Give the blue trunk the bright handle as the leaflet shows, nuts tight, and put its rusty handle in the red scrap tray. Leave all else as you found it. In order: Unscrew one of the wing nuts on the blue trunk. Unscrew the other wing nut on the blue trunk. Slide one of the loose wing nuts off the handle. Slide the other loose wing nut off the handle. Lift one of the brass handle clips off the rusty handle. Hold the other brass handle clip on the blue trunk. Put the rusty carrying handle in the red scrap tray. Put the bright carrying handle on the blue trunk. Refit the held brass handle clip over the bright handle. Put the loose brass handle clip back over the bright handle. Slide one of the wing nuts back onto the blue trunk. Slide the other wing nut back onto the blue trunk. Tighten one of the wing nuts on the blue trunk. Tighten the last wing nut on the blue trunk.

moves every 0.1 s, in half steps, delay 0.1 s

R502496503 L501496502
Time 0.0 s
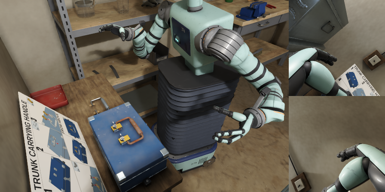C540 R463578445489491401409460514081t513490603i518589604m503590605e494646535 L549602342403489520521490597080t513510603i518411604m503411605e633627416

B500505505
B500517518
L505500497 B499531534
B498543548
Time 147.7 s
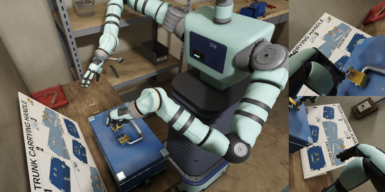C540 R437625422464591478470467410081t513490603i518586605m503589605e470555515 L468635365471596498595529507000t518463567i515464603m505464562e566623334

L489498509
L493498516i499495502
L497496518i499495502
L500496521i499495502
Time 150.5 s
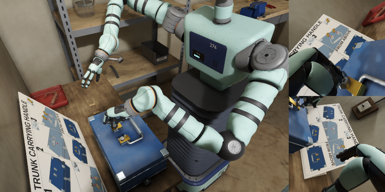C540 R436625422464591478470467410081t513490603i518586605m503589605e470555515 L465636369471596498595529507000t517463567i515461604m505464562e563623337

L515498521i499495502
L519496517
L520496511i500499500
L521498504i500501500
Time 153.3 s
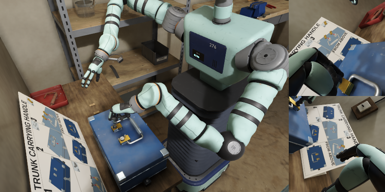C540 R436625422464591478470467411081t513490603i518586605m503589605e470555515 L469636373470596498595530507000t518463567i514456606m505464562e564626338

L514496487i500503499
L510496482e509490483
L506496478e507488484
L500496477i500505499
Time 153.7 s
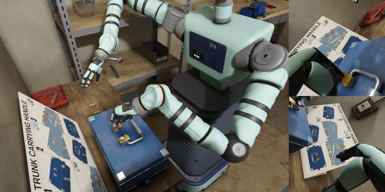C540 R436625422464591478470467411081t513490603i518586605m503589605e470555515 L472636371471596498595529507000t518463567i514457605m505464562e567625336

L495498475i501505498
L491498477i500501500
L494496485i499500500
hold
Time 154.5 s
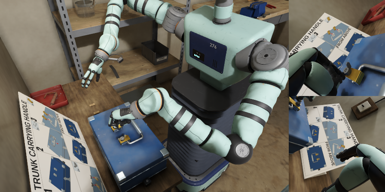C540 R437625422464591478470467410081t513490603i518586605m503589605e470555515 L470636366471596498595529507000t517463567i515464603m505464562e567624334

L487496494
L484498496
L485498502i499494502
L488498507
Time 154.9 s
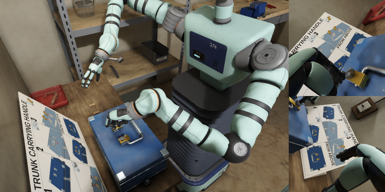C540 R437625422464591478470467410081t513490603i518586605m503589605e470555515 L467636365471596498595529507000t517464568i515464603m505464562e566623334

L491496512i498494502
L494496517i498493502
L499498522i498493502
L504498523i498493502
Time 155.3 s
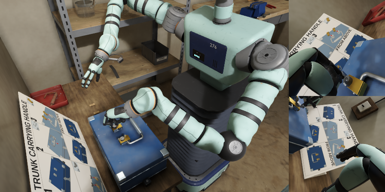C540 R437625422464591478470467410081t513490603i518586605m503589605e470555515 L465636367471596498595529507000t517463567i514460605m505464562e563623336

L510498522
L514498520
L517496518i499498500
L520496511
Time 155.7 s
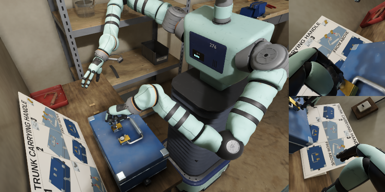C540 R436625422464591478470467410081t513490603i518586605m503589605e470555515 L466636371471596498595530507000t518463567i513452607m505464562e563624338

L522498506i500502500
L520498498i500503499
L517498493i500504499
L514498487i501506498
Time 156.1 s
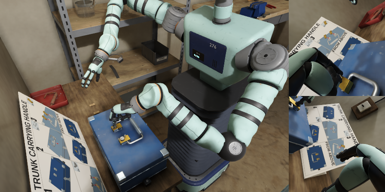C540 R436625422464591478470467411081t513490603i518586605m503589605e470555515 L470636372471596498595530507000t518463567i513451607m505464562e565626337

L512496481i501507498
L506496475i501507498
L501496469i500507498
L495498473i500505498
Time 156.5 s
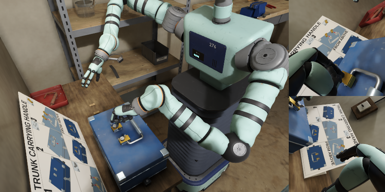C540 R436625422464591478470467411081t513490603i518586605m503589605e470555515 L472636370471596498595529506000t518463567i514458605m505464562e567626336

L490498476i500505498
L485496483
L484496489
L485498495
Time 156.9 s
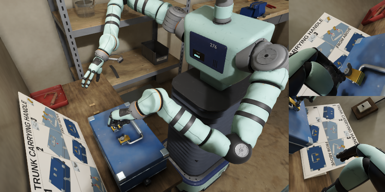C540 R437625422464591478470467410081t513490603i518586605m503589605e470555515 L469636365471596498595529507000t518463567i516467601m505464562e567624334

L487498501i499495502
L489498504i498494503
L489498509i498492504
L491498512
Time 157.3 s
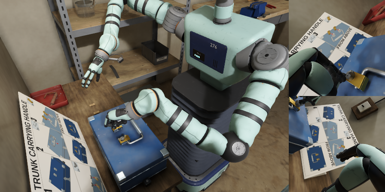C540 R437625422464591478470467410081t513490603i518586605m503589605e470555515 L466636365471596498595529507000t517463567i516469601m505464562e565623335

L493498516i498490504
L495498519i497488504
L494498522i497487504
L495498524i497486504
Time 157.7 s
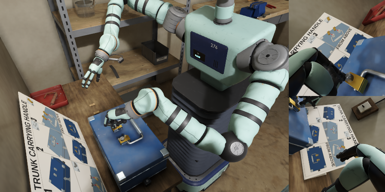C540 R437624421464591478470467410081t513490603i518586605m503589605e470555515 L466636366471596498595529507000t517464568i516467602m505464562e564623336

L495498526i497486504
Li497486504
L494498525i497486504
Li497485504
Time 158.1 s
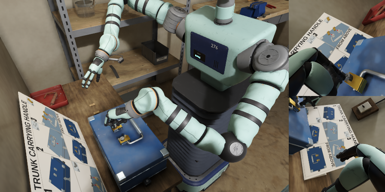C540 R437624421464591478470467410081t513490603i518586605m503589605e470555515 L466636366471596497595529507000t517464568i515465603m505464562e563623337

Li497484504
L493498523
L494496513i497483504
L496492505
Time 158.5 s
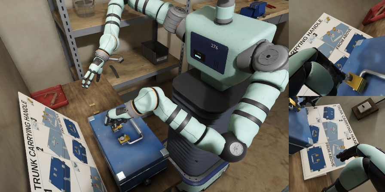C540 R437624421464591478470467410081t513490603i518586605m503589605e470555515 L467636366471596497595529507000t517463568i515464603m505464562e563623337

L498480501i496482504
L503466498i497484504
L525458492500500507500i497487502
L552452481496500514500i499500500
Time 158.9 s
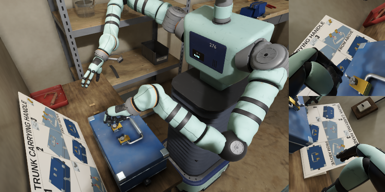C540 R436625422464591478470467411081t513490603i518586605m503589605e470555516 L467631366470595498595530506000t518463567i513450607m505464562e563622335

L574448475495500519500i501509498e561500462
L582446473496500521500i501508498
L578448475495500519500i501507498
L570452477494500517500
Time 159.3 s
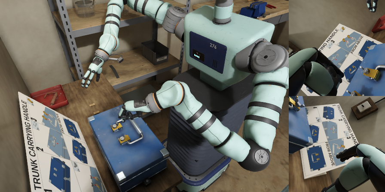C540 R437625422464591478470467410081t513490603i518586605m503589605e470555515 L482620360456590495590544505000t518463567i514458605m505464562e576622327

L557462483496500514500
L543472486497500511500
L525484492
L510494497499500503500
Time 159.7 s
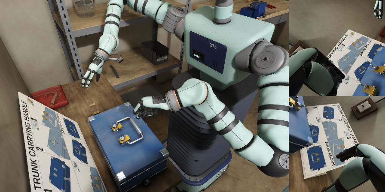C540 R437625422464591478470467410081t513490603i518586605m503589605e470555515 L493613357448585492585553504000t518463567i515461604m505464562e589622323

hold
L501496502
L501496502
Lt500499506i499491502m500500503
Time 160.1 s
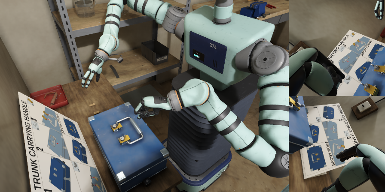C540 R436625422464591478470467410081t513490603i518586605m503589605e470555515 L493613357447585492585553504000t518463567i515461604m505464562e590622323

Lt499506523i498475504m499496519
Lt497525535i499463502m498477536
Lt496545529i502461499m499456537
Lt497540514i503471496m499456522
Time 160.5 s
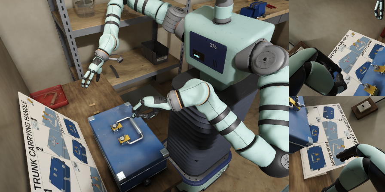C540 R437625422464591478470467410081t513490603i518586605m503589605e470555515 L493613357447585492585553504005t516469590i513442608m504459583e590622323

Lt498525501i503482496m500472507
Lt499510498i503490497m500484500
Li502494498
hold
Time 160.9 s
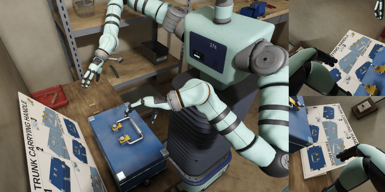C540 R437625422464591478470467410081t513490603i518586605m503589605e470555515 L493613357447585492585553504080t513509604i517414605m503413606e590622323

hold
Lt500501500
hold
hold
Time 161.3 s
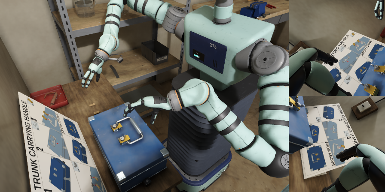C540 R437625422464591478470467410081t513490603i518586605m503589605e470555515 L493613357447585492585553504080t513511603i518414605m503410605e590622323

hold
hold
hold
hold
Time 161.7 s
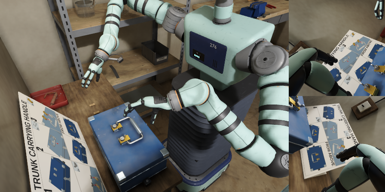C540 R437625422464591478470467410081t513490603i518586605m503589605e470555515 L493613357447585492585553504080t513511603i518414605m503410605e590622323

done
